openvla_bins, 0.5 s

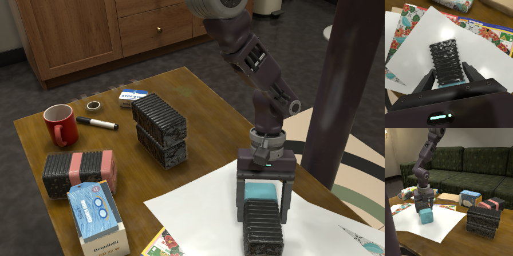R 146 184 805, 0 94 35, -100 -3 7, 78. Camera 720, -2 -77 -64

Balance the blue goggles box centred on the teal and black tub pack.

128 127 127 128 128 128 218
